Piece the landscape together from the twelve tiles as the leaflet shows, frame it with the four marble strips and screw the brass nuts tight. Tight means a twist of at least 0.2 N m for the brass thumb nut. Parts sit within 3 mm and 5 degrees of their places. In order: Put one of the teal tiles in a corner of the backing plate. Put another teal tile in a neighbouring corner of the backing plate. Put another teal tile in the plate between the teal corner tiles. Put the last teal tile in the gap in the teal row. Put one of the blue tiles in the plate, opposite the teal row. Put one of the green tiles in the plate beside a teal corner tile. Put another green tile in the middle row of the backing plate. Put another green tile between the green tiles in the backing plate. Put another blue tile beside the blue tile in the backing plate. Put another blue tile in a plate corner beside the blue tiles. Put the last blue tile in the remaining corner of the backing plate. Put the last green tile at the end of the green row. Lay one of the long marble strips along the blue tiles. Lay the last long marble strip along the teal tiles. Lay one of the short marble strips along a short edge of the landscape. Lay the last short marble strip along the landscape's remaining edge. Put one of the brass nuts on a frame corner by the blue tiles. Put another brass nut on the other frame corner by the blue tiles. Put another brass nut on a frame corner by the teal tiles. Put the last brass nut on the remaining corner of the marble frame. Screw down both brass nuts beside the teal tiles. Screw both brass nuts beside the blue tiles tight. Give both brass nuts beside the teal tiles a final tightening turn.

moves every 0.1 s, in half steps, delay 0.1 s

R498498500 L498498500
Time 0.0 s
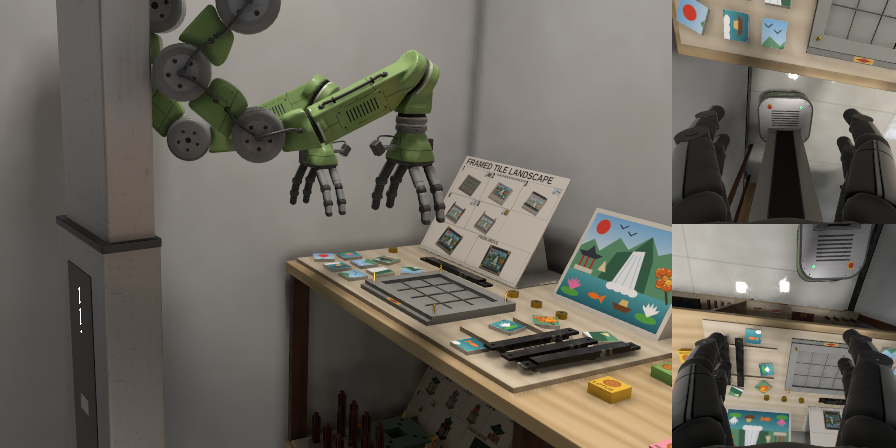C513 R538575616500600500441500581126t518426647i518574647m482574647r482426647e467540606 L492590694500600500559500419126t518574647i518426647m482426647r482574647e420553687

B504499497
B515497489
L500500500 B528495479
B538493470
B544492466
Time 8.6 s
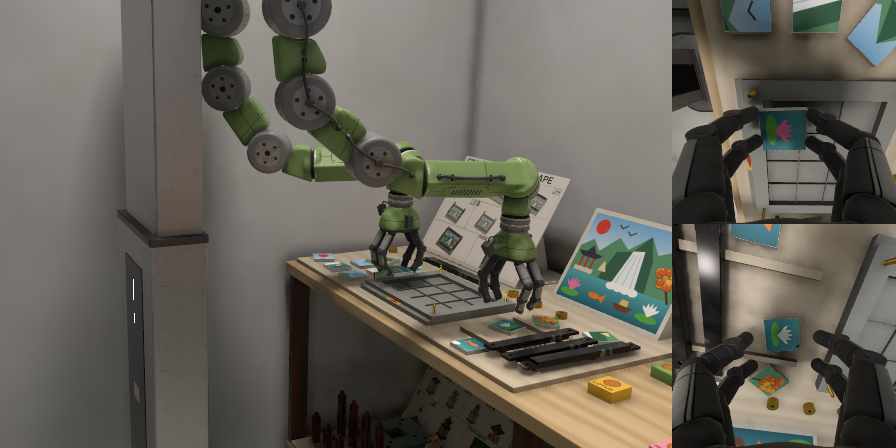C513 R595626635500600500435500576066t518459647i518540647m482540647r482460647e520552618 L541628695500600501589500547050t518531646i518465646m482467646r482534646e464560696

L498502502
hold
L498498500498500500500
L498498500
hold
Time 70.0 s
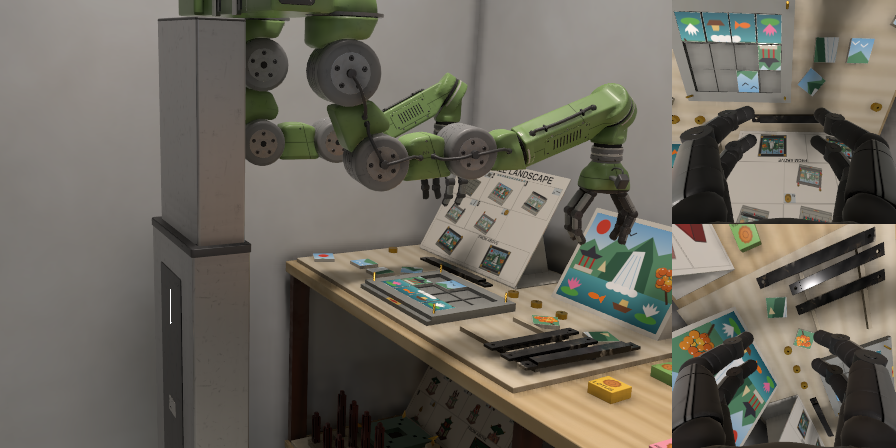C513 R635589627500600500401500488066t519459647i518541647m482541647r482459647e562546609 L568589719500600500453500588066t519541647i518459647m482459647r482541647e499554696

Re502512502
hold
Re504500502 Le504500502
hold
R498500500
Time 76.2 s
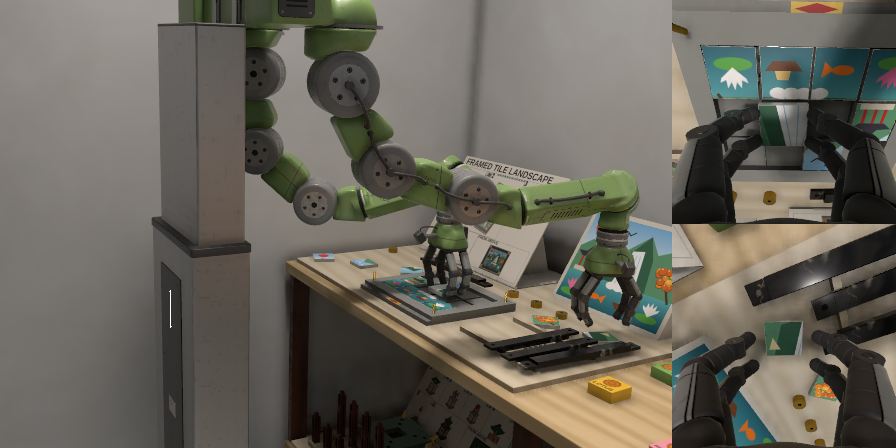C513 R640630622500600500401500486061t519461647i518538647m482539647r482462647e564566607 L567632675500600500454500589050t519532646i518466646m482467646r482533646e492586680

R496536502 L498508502500500500500
R496524500
R496510500 L496498500
hold
R496502500r500499500
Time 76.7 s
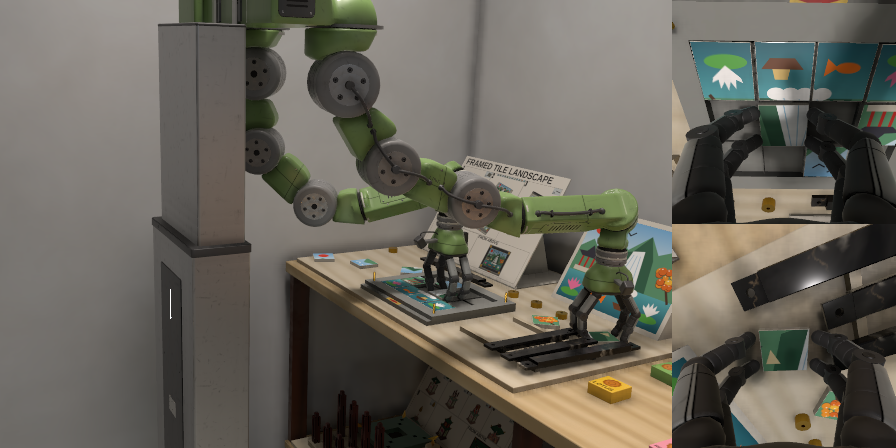C513 R640638623499600500401499486061t519461647i518538647m482539647r482462646e565568607 L568635676500600500454500589050t519532646i518466646m482467646r482533646e491586680

R498502500500500500500i500501500m500501500
Rr500499500
Rt500503500i500497500m500497500r500502501 Lt500492499i500511499m500511498r500490499
Rt500508500i500491500m500491500r500508500 Lt500497500i500504500m500504500r500497500
Rt500502500i500497500m500497500r500503500 Lt500501500i500499500m500499500r500501500
R494502500t500505499i500492499m500492499r500510499 Lt500501500i500499500m500499500r500501500
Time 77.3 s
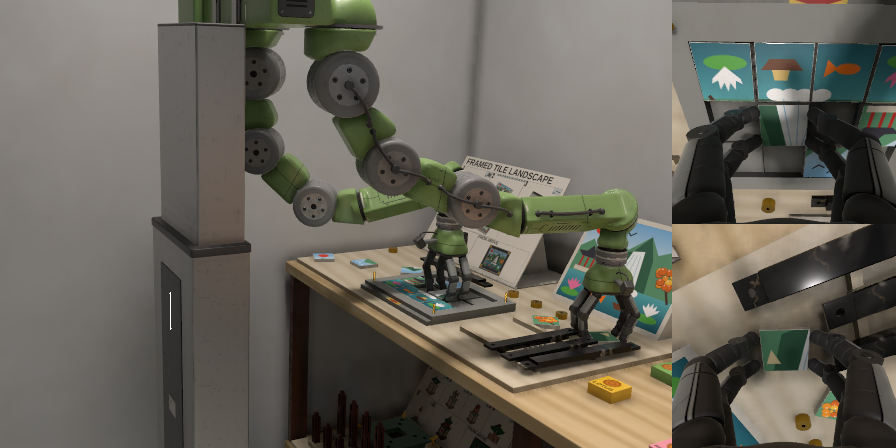C513 R640638623500600500401500486054t519466647i518536647m482535647r482464647e565568607 L567635676500600500454500589051t519533647i518465647m482466647r482534647e491586680

Rt500509498i500486498m500487498r500514498 Lt500502500i500498500m500498500r500502500
Rt500510498i500485497m500486497r500515497 Lt500502500i500498500m500498500r500502500
Lt500506500i500494500m500494500r500505500
Lt500506500i500495500r500505500
Ri500487498 Li500497500r500504500
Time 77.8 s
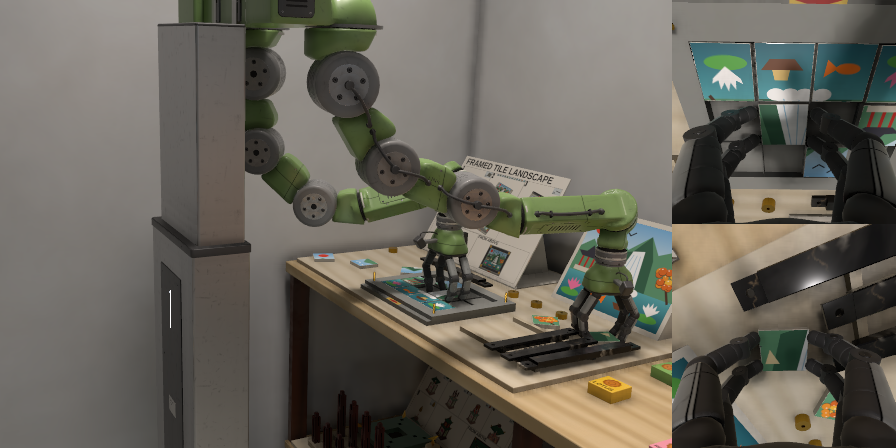C513 R640638623500600500401500486050t519467646i518533646m482533646r482467646e565568607 L567635676500600500454500589061t519538647i518461647m482462647r482538647e491586680

hold
R496498500 L498496500m500499500
R496480500 L498478500
R494458502500498500500 L498456506502506500500
R483432513500488500500 L492442529502532500500
R464422529500476500500 L484442557500562500500
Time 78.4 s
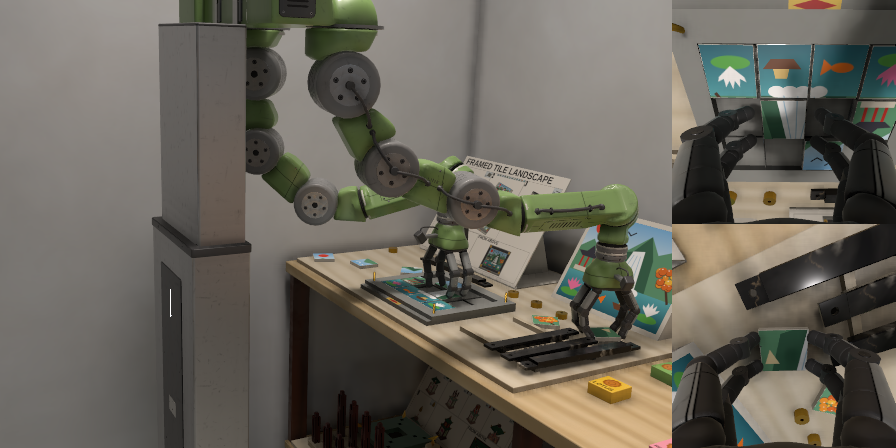C513 R640634623500600500401500486050t519467646i518533646m482533646r482467646e564567607 L568630676500600500456500590065t519540647i518459647m482460647r482540647e492585680

R438440549500460500500 L478464577500582502500
R419468566500446500500 L475486586500594502500
R410488575500438502500 L475496590500600500500
R408496575500438502500 L477498591500600500500
R408500575500438502500 L477500591502600500500
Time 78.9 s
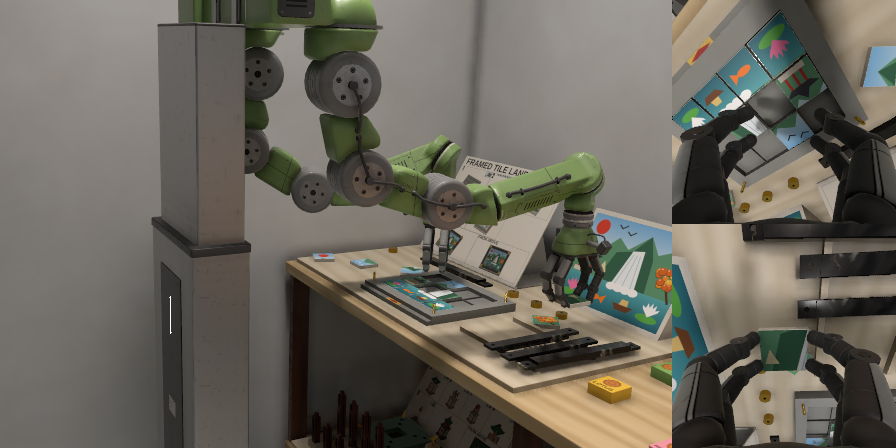C513 R624622636501600500414501449050t519467646i518533646m482533646r482467646e551570611 L562622695500600499528501596065t519541647i518459647m482459647r482540647e488579686

R408500575500436502500 L477500589502600500500
R408500575500436502500 L477498587502598500500
R406500575500436502500 L477498589502598498500
R408498575500438502500 L477502585502596498500
R408498575500438502500 L478504579502588500500
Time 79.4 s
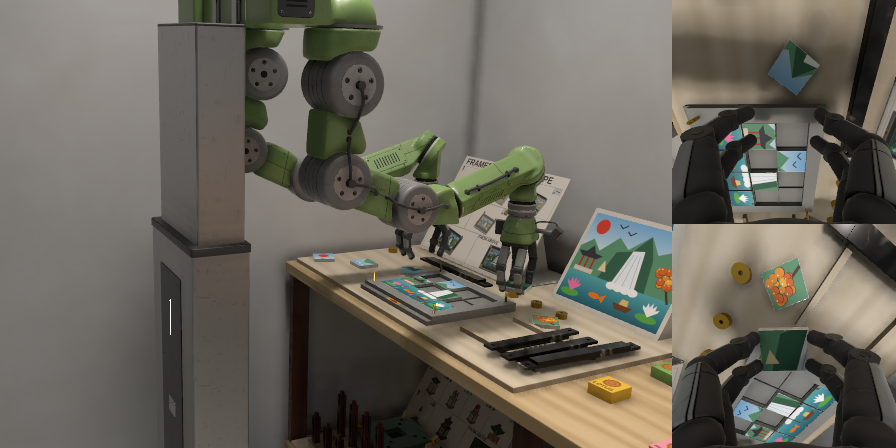C513 R600622656500600500456500410050t519467646i518533646m482533646r482467646e535573615 L557622719500600500593500536065t519541647i518459647m482459647r482540647e486574693

R408500573500436502500e481500511 L486512557502564500500e501480518
R408500573502436502500 L492520531502538500500
R408500573502438500500 L495514512
R410502571502440500500
R417510566502442502500 L498498498500500498500
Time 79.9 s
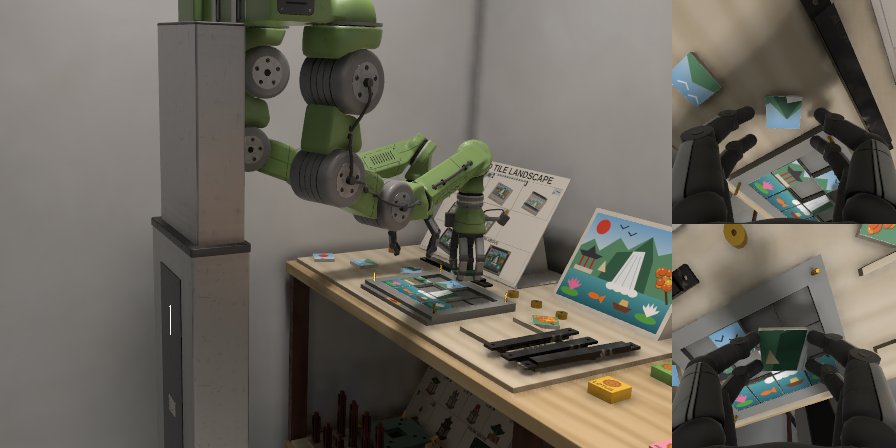C513 R575622676500600500513500401050t519467646i518533646m482533646r482467646e525573619 L553626733499600500599501486065t519541647i518459647m482459647r482540647e486571696

R427520557502450502500
R455530535500470500500
R483534513500488500500
R496522502502498502500
L500498496
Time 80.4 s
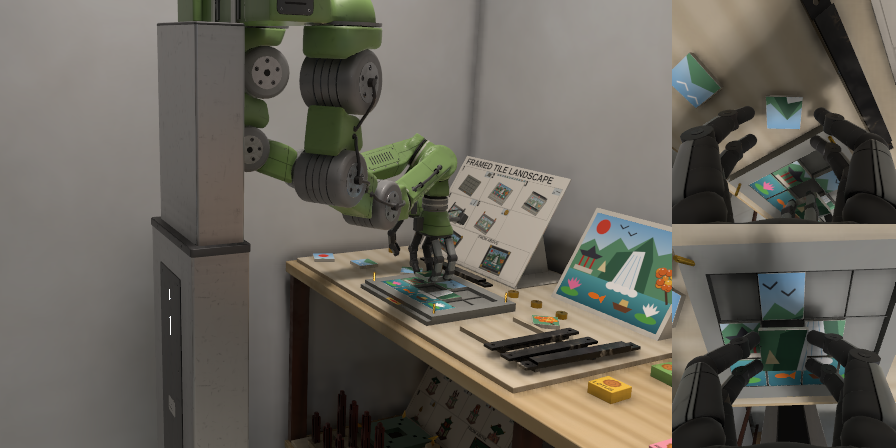C513 R560628688500600499547499412050t519467646i518533646m482533646r482467646e521575623 L553626733500600500599500486065t519541647i518459647m482459647r482540647e485571696

hold
hold
hold
hold
R502500498
R502500496
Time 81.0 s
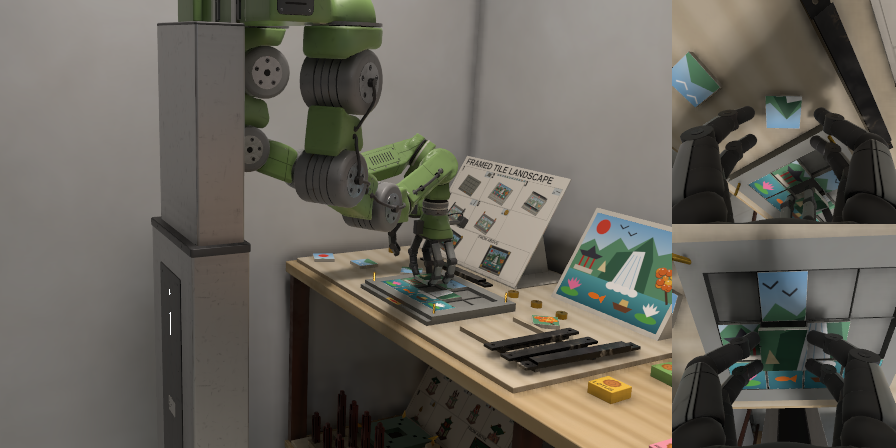C513 R560629688499600500547500412050t519467646i518533646m482533646r482467646e521575622 L553626732500600500599500486065t519541647i518459647m482459647r482540647e485571696

hold
hold
hold
R496506504500498498500e500512504 L498516498
R491514507 L498534498
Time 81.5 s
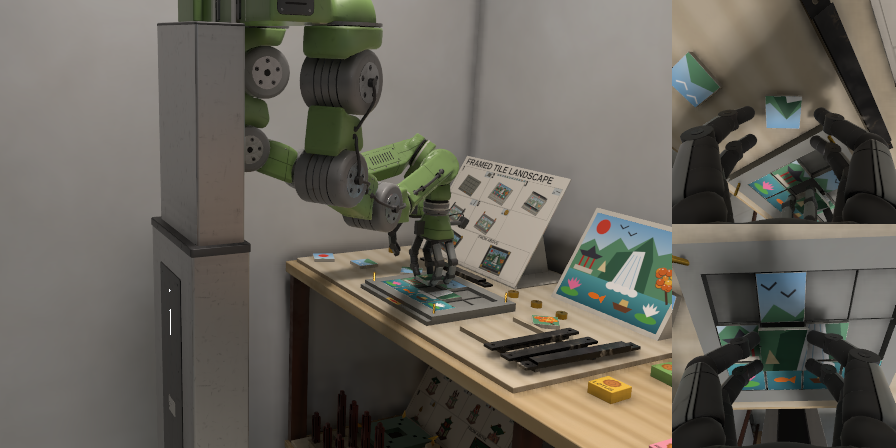C513 R561630688500600500547500412050t519467646i518533646m482533646r482467646e521575622 L554626732500600500599500486065t519541647i518459647m482459647r482540647e485571696

R492516505 L496544498
R498512504 L498542498
R498508500 L498538498
L498526498
L498512498
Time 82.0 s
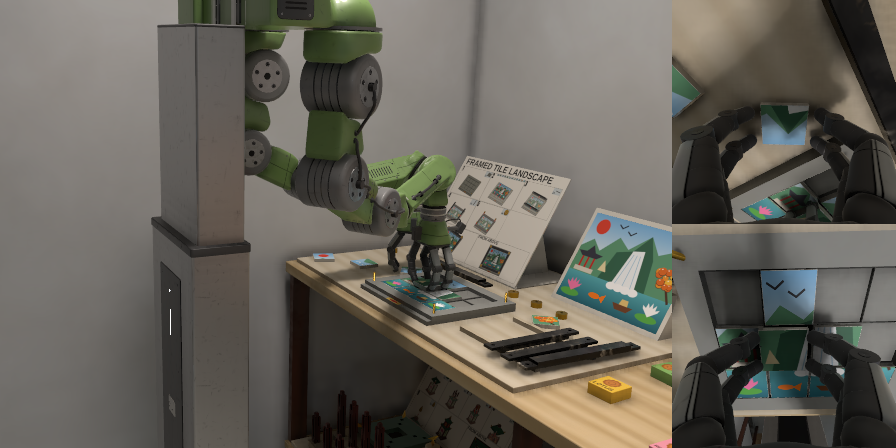C513 R560633689500600500548500412050t519467646i518533646m482533646r482467646e521578623 L553637732500600500599500486065t519541647i518459647m482459647r482540647e485577696

hold
Lr500501500
hold
Rt500506499i500490498m500491498r500510498 Lt500497500i500503500m500503500r500497500
Rt500502500i500497500m500497500r500504500 Lt500492500i500508500m500508500r500492500
Rt500499500i500501500m500501500r500499500 Lt500488500i500512500m500512500r500488500
Rt500499500i500501500m500501500r500499500 Lt500495500m500512500
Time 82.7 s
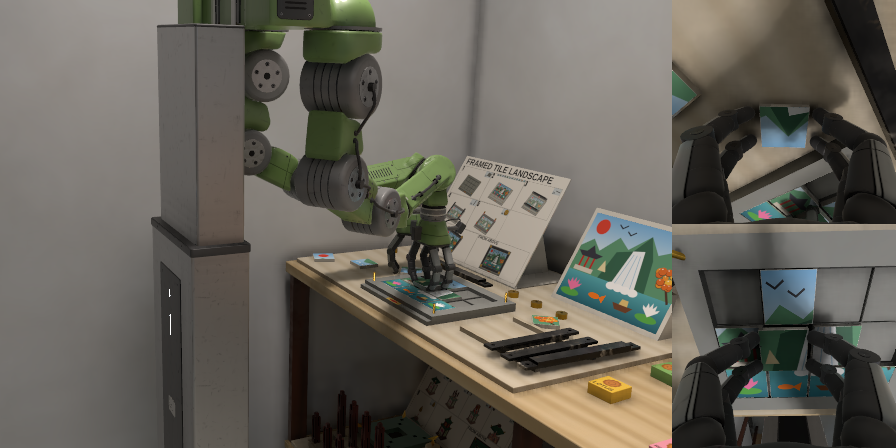C513 R560633689500600500548500412051t519466647i518533647m482533646r482466646e521578623 L553638732500600500599500486061t519537647i518460647m482460647r482539647e485577696

Rt500498500i500502500m500502500r500498500 Lt500501500i500501500m500505500r500495500
Rt500498500i500502500m500502500r500498500 Lt500496499i500504499r500497499
Rt500496500i500504500m500504500r500496500 Lt500491498i500509498m500508498r500492498
Lt500488498i500515497m500514497r500486497
Lt500489498i500516497m500516497r500486497
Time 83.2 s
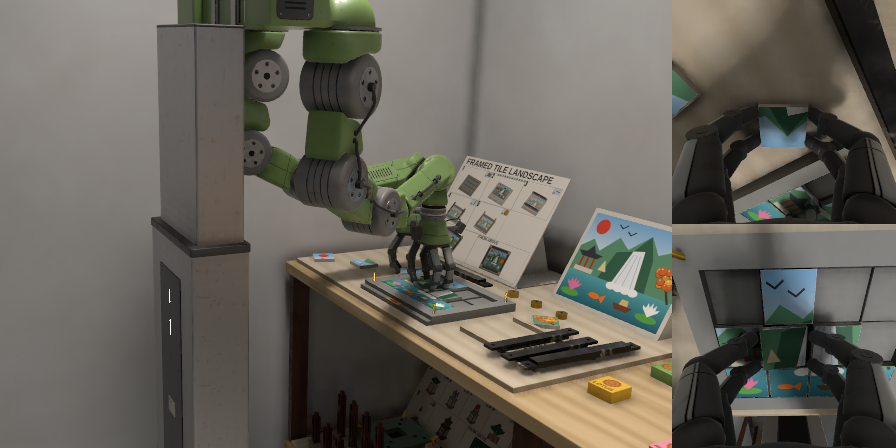C513 R560633689500600500548500412057t519463647i518536647m482536646r482463646e521578623 L553638732500600500599500486051t519532647i518465647m482465647r482533647e485577696

hold
R500500498m500501500 L498502498500500500500i500515497
R505500488 Lm500515497
R510498481
R512498475
R512496475 L498498498
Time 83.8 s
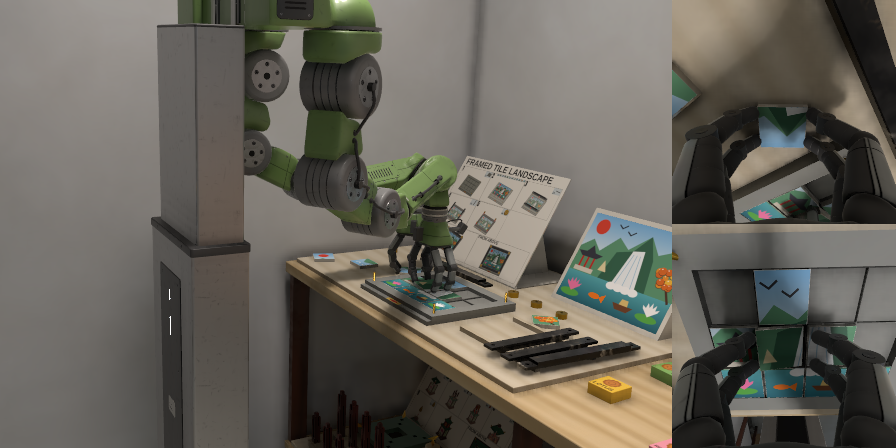C513 R561633687500600500548500412061t519461647i518538647m482539646r482461646e521578622 L553638732500600500599500486050t519531647i518465646m482466646r482532646e485577696

R507478485 L498482498
R507456490500502500500 L500460496500496500500
R526446474498510504500 L507432487500482500500
R554446452495518508500 L514420469500464500500
R575464432495524514500 L526440448500438500500
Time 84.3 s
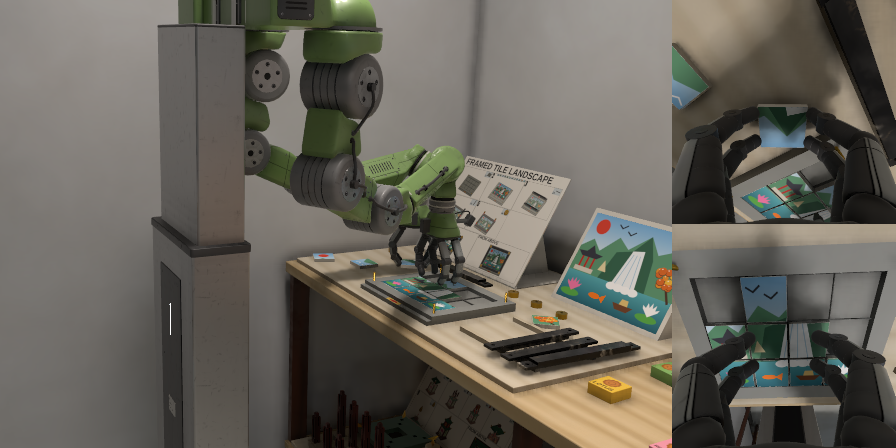C513 R565626682499600500545500411061t519461647i518538647m482539646r482461646e522575620 L554630731500600500600500492050t519531647i518465646m482466646r482532646e485575696

R588486423495528516500 L535472431500418502500
R594496419493530515500 L540490425500408502500
R592498419495528516500 L540498425500406500500
R590498419497528516500 L538498425500406500500
R590498419497530516500 L536498425500408500500
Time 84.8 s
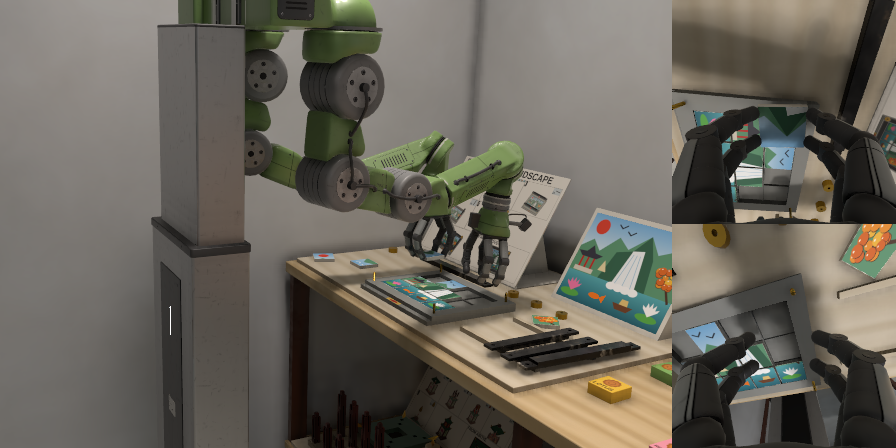C513 R588621663485599497521501402061t519461647i518538647m482539646r482461646e536568618 L563623714500600501580500560050t519531647i518465646m482466646r482532646e491575692

R590498419497530514500 L536498425500408498500
R590498419499528514500 L536498425498406498500
R590498419499528514500 L536498425498406498500
R586498422501528514500 L538500427500408500500
R569498435501522510500 L535510433500412500500
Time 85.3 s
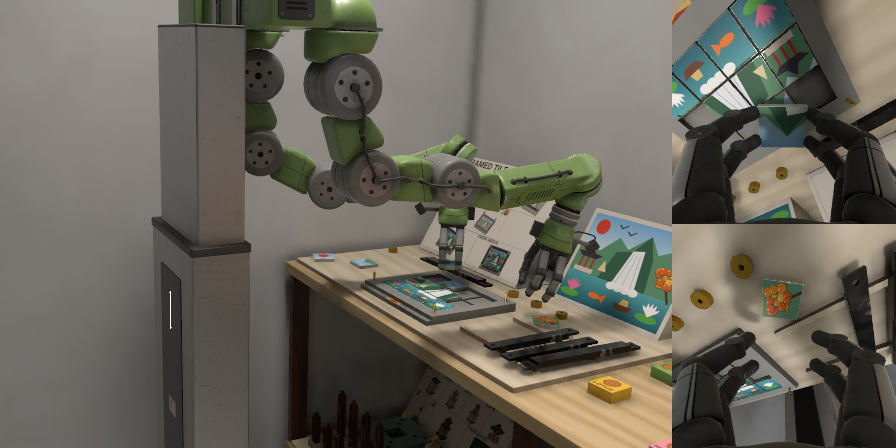C513 R612621642469595502494501400061t519461647i518538647m482539646r482461646e558559614 L573622694500600501506499600050t519531647i518465646m482466646r482532646e499578686

R550498454502516506500 L529520440498422498500
R524498476500510502500 L515530463498452498500
R504496494 L501532488498482498500
L496522500498496498500
L496506502
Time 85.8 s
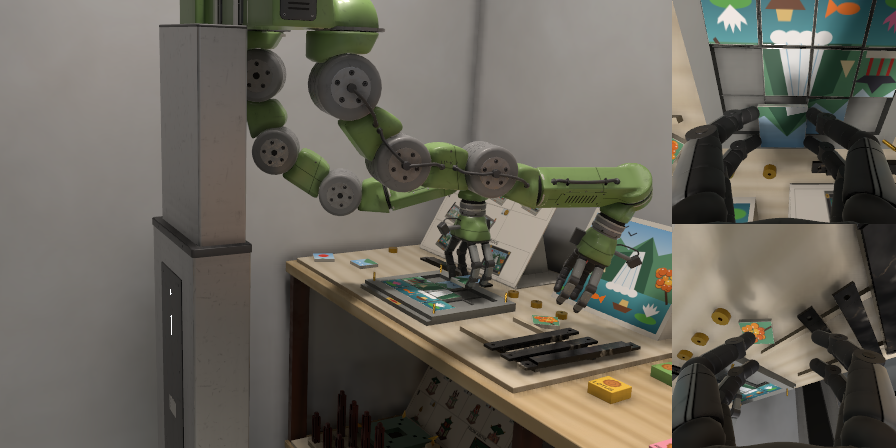C513 R624621631463593508481500402061t519461647i518538647m482539646r482461646e571553610 L580629682499600501454499589050t519531647i518465646m482466646r482532646e504580682

hold
hold
hold
hold
R494496502
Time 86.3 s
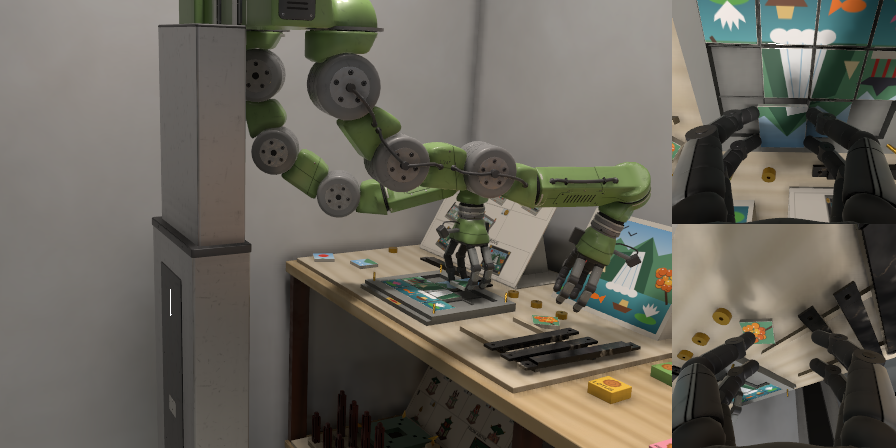C513 R624621631464593507481500402061t519461647i518538647m482539646r482461646e571554610 L580630682500600500453500588050t519531647i518465646m482466646r482532646e504581682

R494496504
hold
hold
R496498500
hold
L496502504
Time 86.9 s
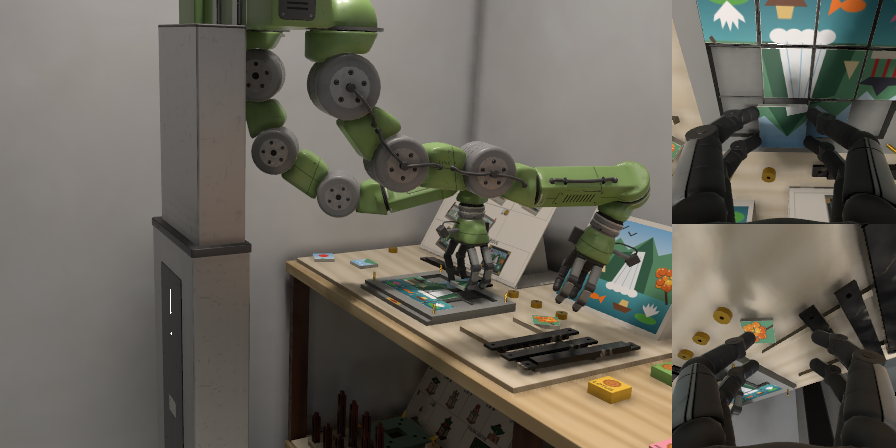C513 R624621631464593507481500402061t519461647i518538647m482539646r482461646e571554610 L580630682500600500453500588050t519531647i518465646m482466646r482532646e504581682

L491508511500502500500
L489514513
L491514509500502498500
L496510504
L498504502
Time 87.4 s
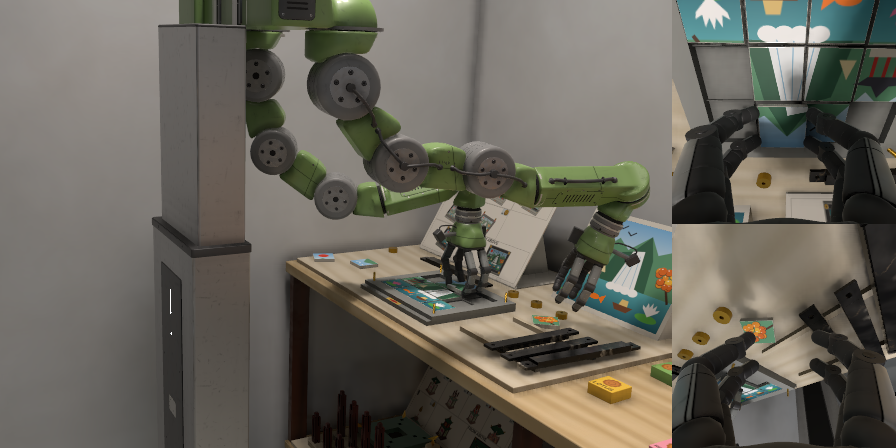C513 R624621631464593507481500402061t519461647i518538647m482539646r482461646e571554610 L579633684500600500455500589050t519531647i518465646m482466646r482532646e502582683

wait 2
Lt500493498i500512498m500511498r500490498
Lt500497500i500504500m500504500r500497500
Lt500501500i500499500m500499500r500501500
Lt500501500i500499500m500499500r500501500
Lt500502500i500498500m500498500r500502500
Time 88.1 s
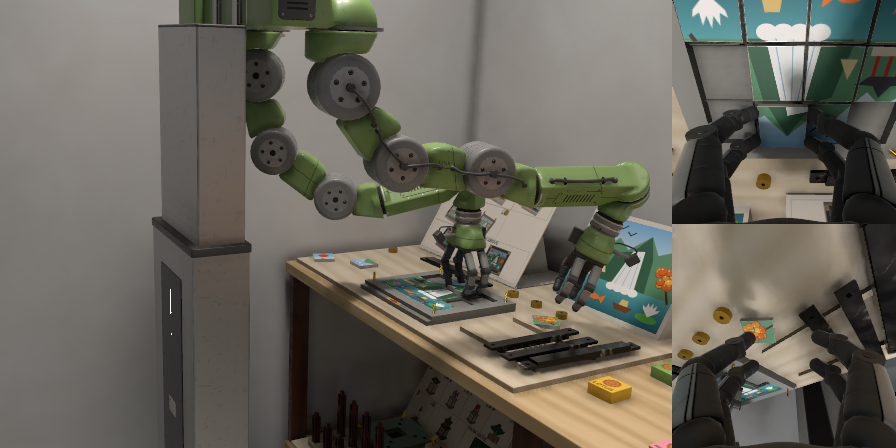C513 R624621631464593507481500402061t519461647i518538647m482539646r482461646e571554610 L579633684500600500455500589052t519532647i518464647m482465647r482533647e502583683

Lt500502500i500498500m500498500r500502500
Lt500507500i500495500m500495500r500506500
Lt500507500i500495500m500495500r500507500
Li500497500m500497500
hold
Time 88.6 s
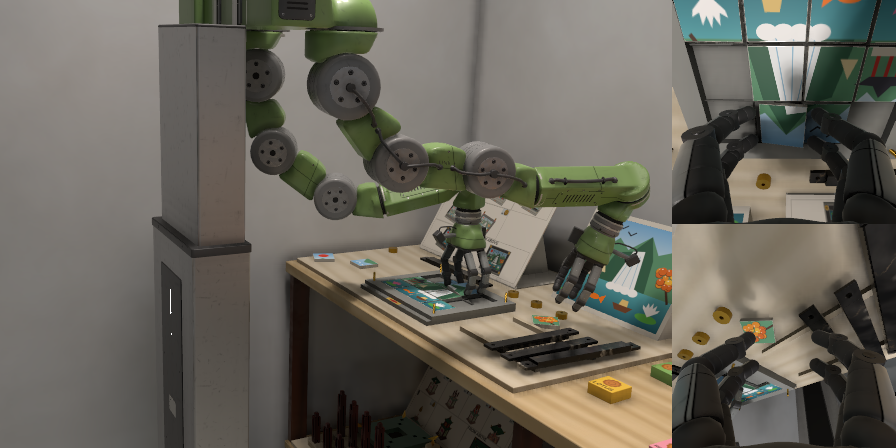C513 R624621631464593507481500402061t519461647i518538647m482539646r482461646e571554610 L579633684500600500455500589063t519539647i518460647m482460647r482538647e502583683

L498498498
L503498488500498500500
L508498479500496500500
L512498473
L512496475
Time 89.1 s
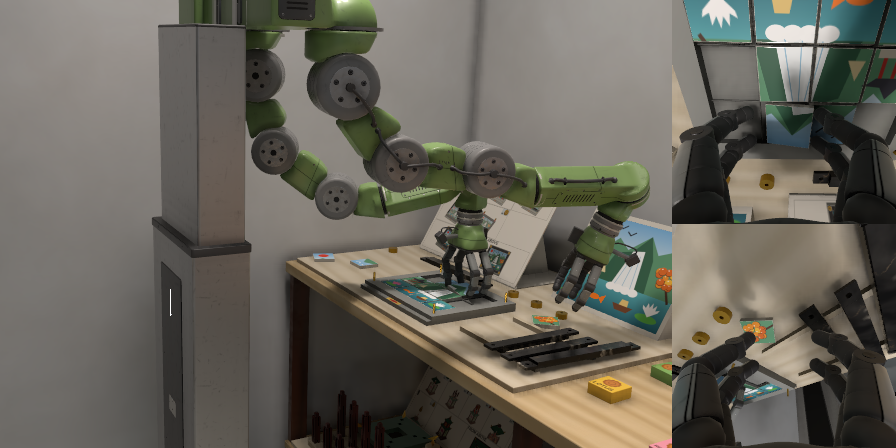C513 R623621631464593507481500402061t519461647i518538647m482539646r482461646e571554610 L580633682500600500453500588066t519541647i518459647m482459647r482541647e503582682

L505476484500500500500
L494456502
L469450534
L443454564
L427472585
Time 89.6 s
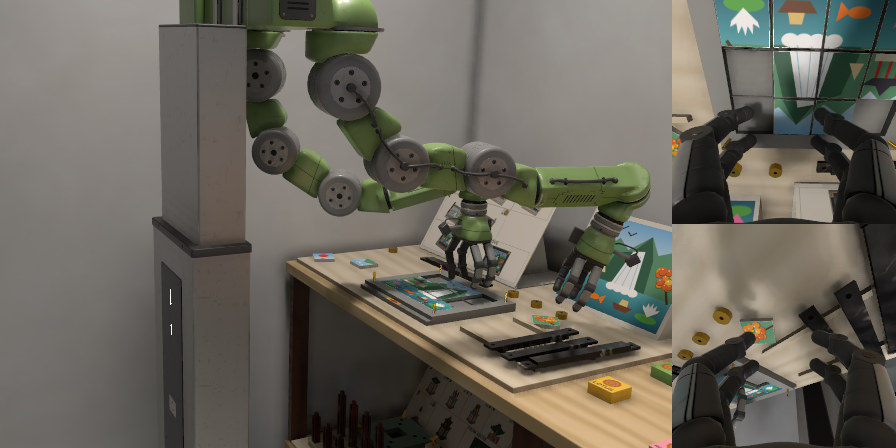C513 R624621631464593507481500402061t519461647i518538647m482539646r482461646e571554610 L580626681501600500453500588066t519541647i518459647m482459647r482541647e504580681

L421488592
L419498594
L419500594
L418500596
L416500596
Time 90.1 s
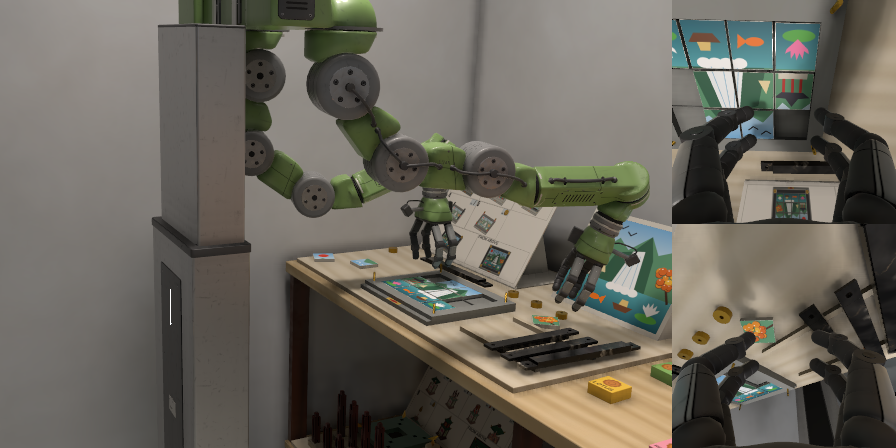C513 R623621631464593507481500402061t519461647i518538647m482539646r482461646e571554610 L560622704501600500453501588066t519541647i518459647m482459647r482541647e487583688

L416500596
L416500596
Re502502500 L416500596e465486511
L419500594
L421504590
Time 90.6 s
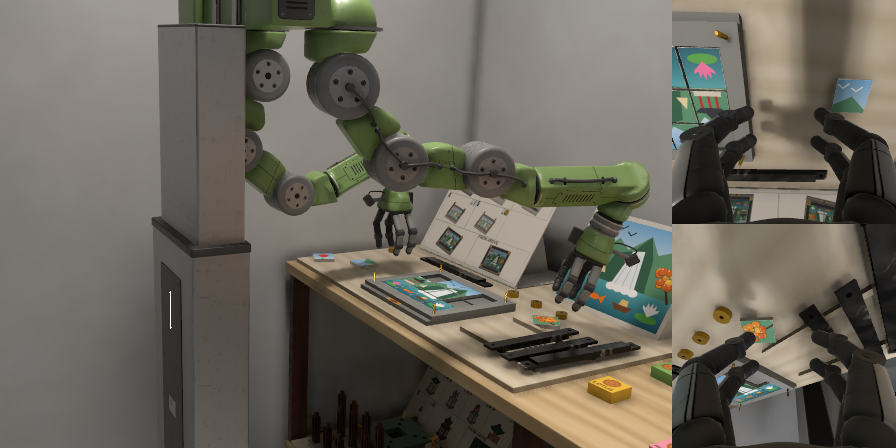C513 R623621631463593507481500402061t519461647i518538647m482539646r482461646e571554610 L538622729501600500453501588066t519541647i518459647m482459647r482541647e474582692

L427508583
L447514560
L469520536
L485516515
hold
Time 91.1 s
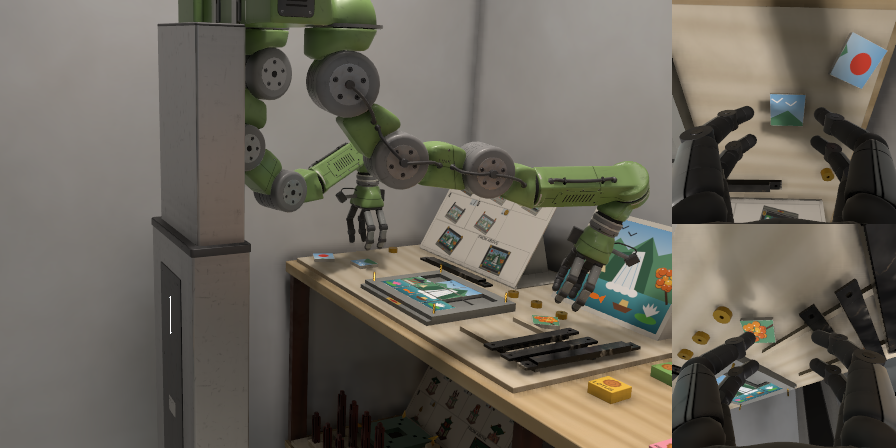C513 R623621632464593507481500402061t519461647i518538647m482539646r482461646e571554610 L523625747501600499453501588066t519541647i518459647m482459647r482541647e470582694

hold
hold
L498516500
L498536500
L500546500
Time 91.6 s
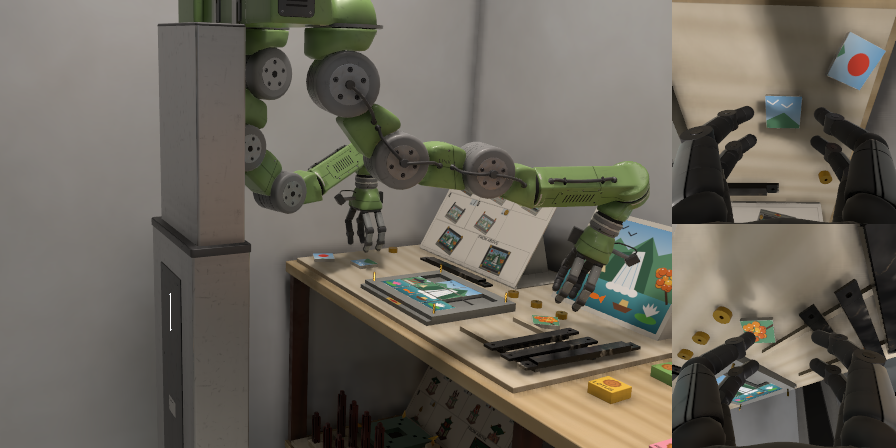C513 R623621631464593507481500402061t519461647i518538647m482539646r482461646e571554610 L522627747500600500453500588066t519541647i518459647m482459647r482541647e470583694

L500546500
L498538500
L498526500
L498512498
L498504498
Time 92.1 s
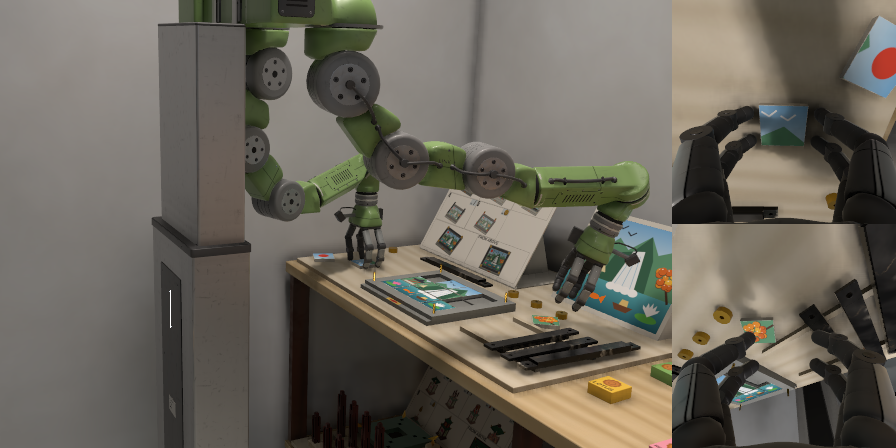C513 R623621632464593507481500402061t519461647i518538647m482539646r482461646e571554610 L523638748500600500453500588066t519541647i518459647m482459647r482541647e469588693

hold
hold
Lt500494500i500506500m500506500r500494500
Lt500489500i500511500m500511500r500489500
Lt500489500i500512500m500512500r500488500
Lt500494500i500511500m500505500r500490500
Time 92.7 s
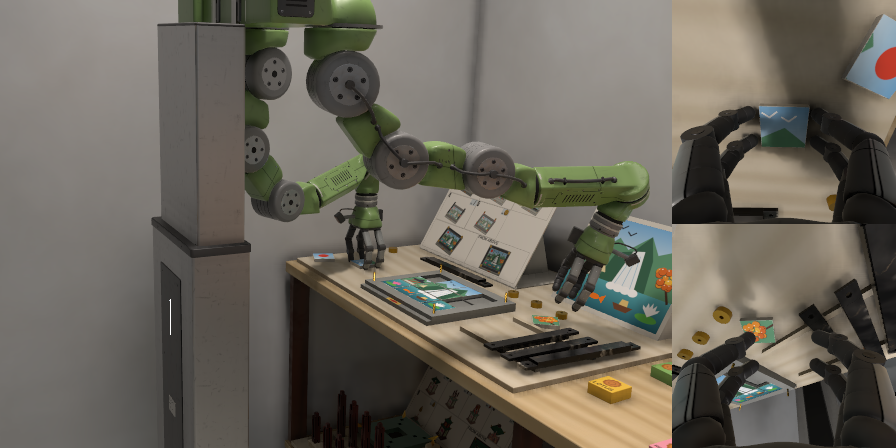C513 R623621631464593507481500402061t519461647i518538647m482539646r482461646e571554610 L523638747500600500453500588058t519535647i518461647m482463647r482538647e469588693

Lt500498500i500501500m500501500r500499500
Lt500494499i500506499m500507499r500494499
Lt500491498i500512498m500513498r500489498
Lt500489497i500515497m500516496r500486497
L496492500i500515497r500487497
L496474500
L503448492502508500500m500515497
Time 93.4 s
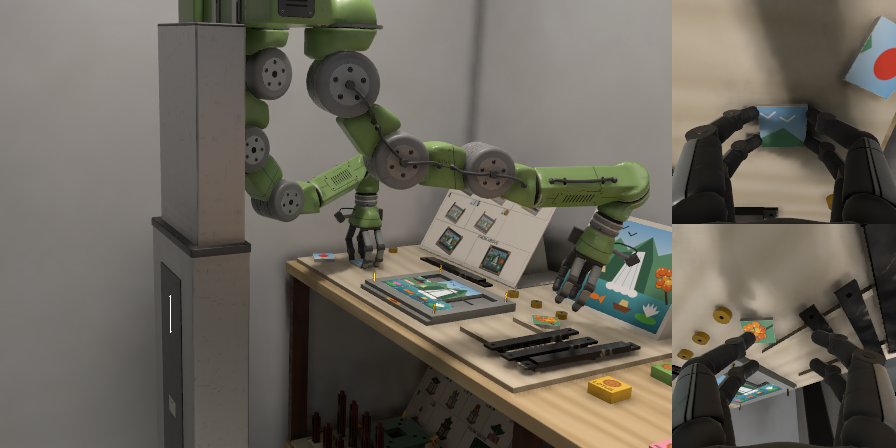C513 R623621632464593507481500402061t519461647i518538647m482539646r482461646e571554610 L523637747500600500453500588050t519531647i518465646m482467646r482532646e469588693

L513426481500522502500
L529428460500544502500
L549454438500570500500
L560482424500586500500
L564494421498592502500
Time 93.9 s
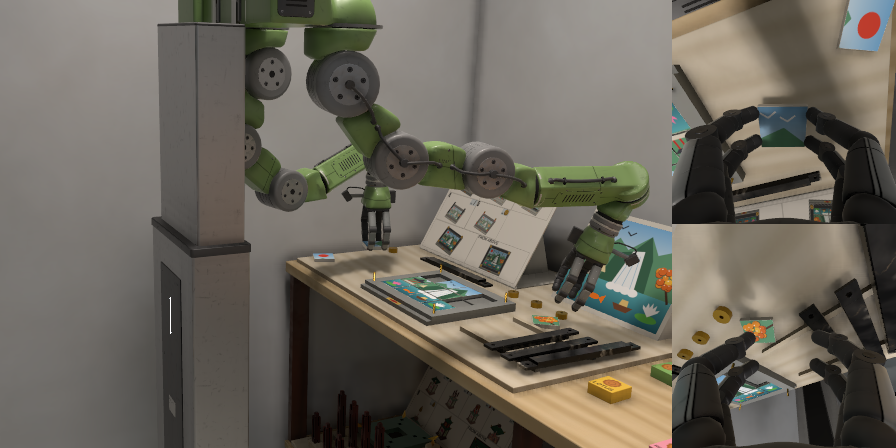C513 R623621631464593507481500402061t519461647i518538647m482539646r482461646e571554610 L531623737500600501491499600050t519531647i518465646m482467646r482532646e471581692

L564498421498592502500
L564500421498592500500
L562500419498592498500
L562498421498590498500
L562498421498590498500
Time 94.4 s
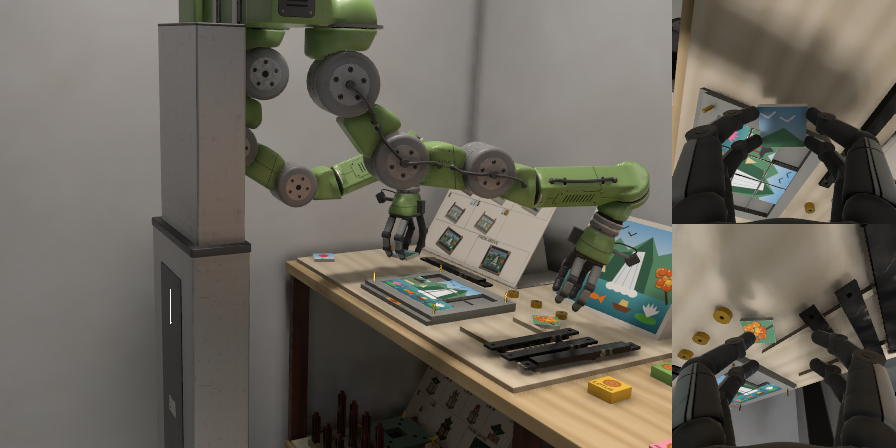C513 R623621632464593507481500402061t519461647i518538647m482539646r482461646e571554610 L548623716499600501569500572050t519531647i518465646m482467646r482532646e477578690

L562498421498592498500
L562498421498592500500
L564498421498592500500
L564498421498592498500
L564498421498592498500
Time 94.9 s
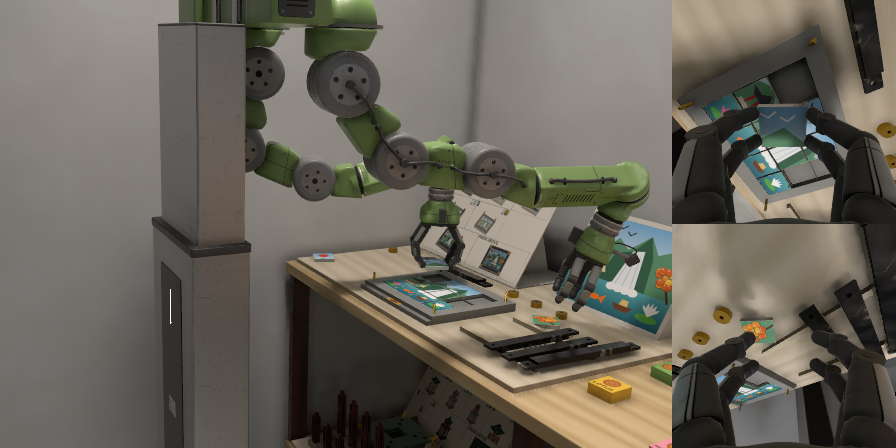C513 R624621631464593507481500402061t519461647i518538647m482539646r482461646e571554610 L566623695498600501600502495050t519531647i518465646m482467646r482532646e489573686

L562498421498590498500
L562498423498590498500
L560504426498588498500
L555514432498582498500
L540526449498560498500
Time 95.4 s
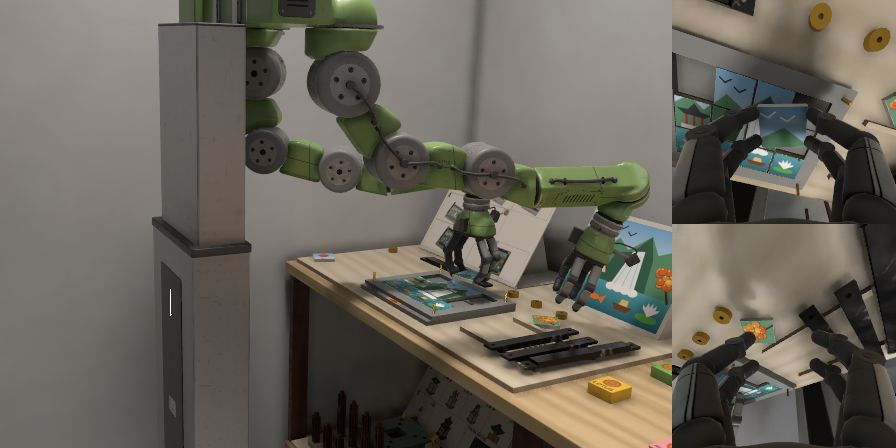C513 R624621631464593507481500402061t519461647i518538647m482539646r482461646e571554610 L582624674498600501564502423050t519531647i518465646m482467646r482532646e505566679

L520532475498530496500
L504528496
L498514502
hold
hold
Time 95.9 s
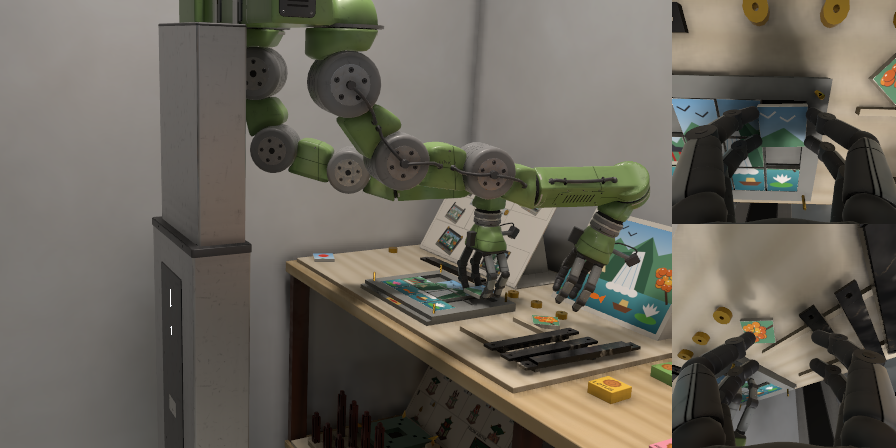C513 R623621632464593507481500402061t519461647i518538647m482539646r482461646e571554610 L587630669500600501547501412050t519531647i518465646m482467646r482532646e510566677

L498498502
hold
hold
L498498504
hold
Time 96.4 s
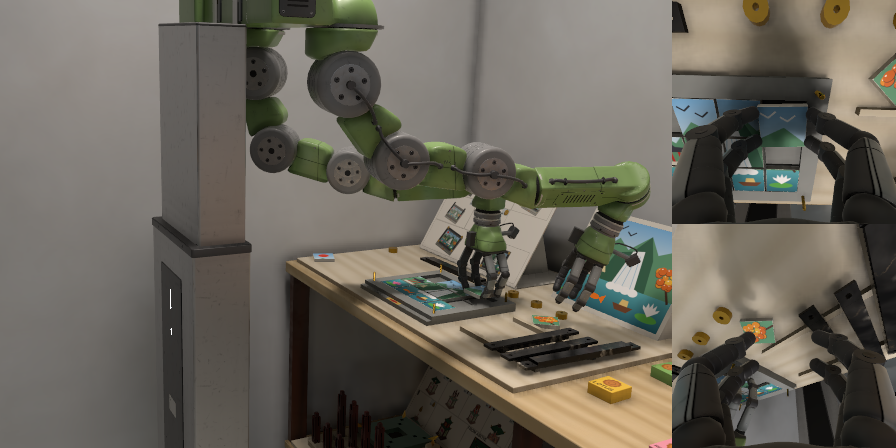C513 R624621631464593507481500402061t519461647i518538647m482539646r482461646e571554610 L587630669500600501547501412050t519531647i518465646m482467646r482532646e510566677

hold
hold
L498508494498504500500
L501518490498508500500
hold
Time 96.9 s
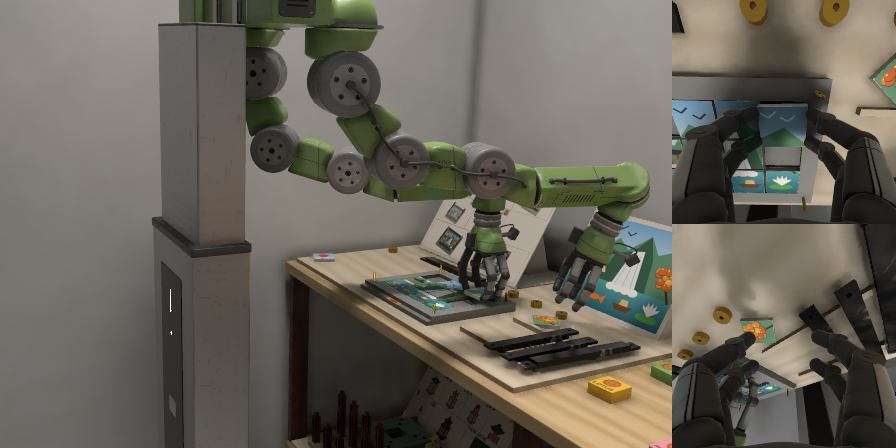C513 R624621631464593507481500402061t519461647i518538647m482539646r482461646e571554610 L587632669500600500546500411050t519531647i518465646m482467646r482532646e510567677

L498502498
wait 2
L496498502t500492498i500511498m500511498r500491498
Lt500497500i500504500m500504500r500497500
Lt500501500i500499500m500499500r500501500
Lt500501500i500499500m500499500r500501500
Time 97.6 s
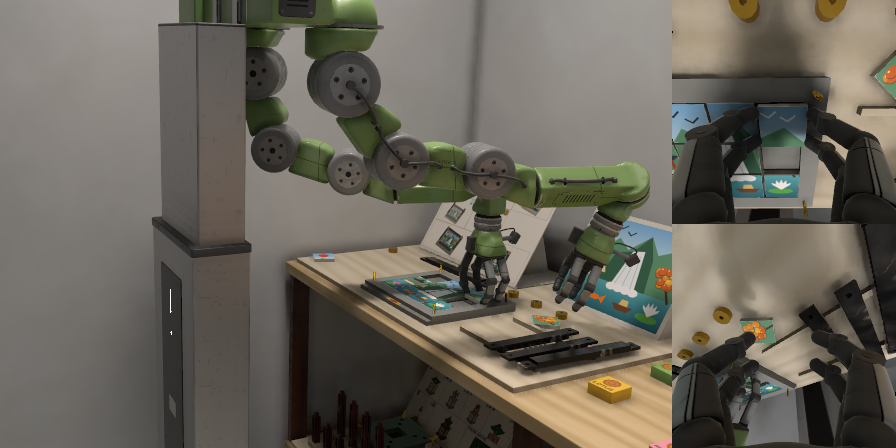C513 R624621631464593507481500402061t519461647i518538647m482539646r482461646e571554610 L587633668500600500544500410052t519532647i518464647m482466647r482533647e510567676

Lt500502500i500498500m500498500r500502500
Lt500502500i500498500m500498500r500502500
Lt500508500i500493500m500494500r500506500
Li500495500r500506500
Li500498500
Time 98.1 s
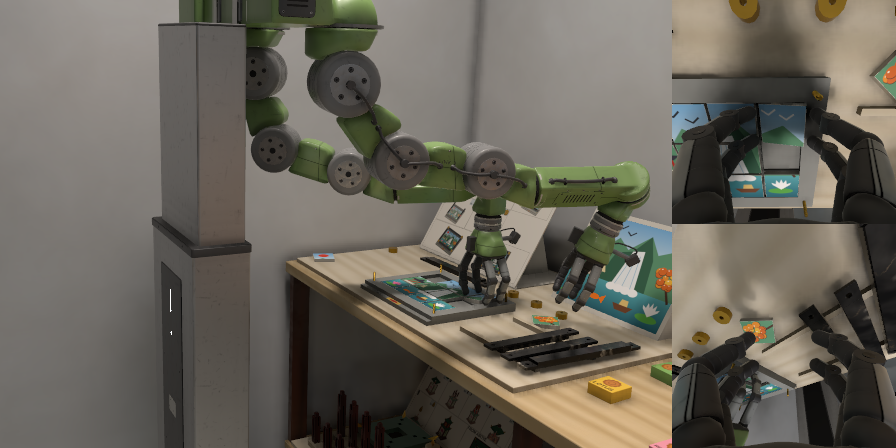C513 R624621631464593507481500402061t519461647i518538647m482539646r482461646e571554610 L587633668500600500544500410062t519538647i518460647m482461647r482538647e510567676

hold
hold
L493498512500496500500
L486498523500494500500
L484500527
L484496525
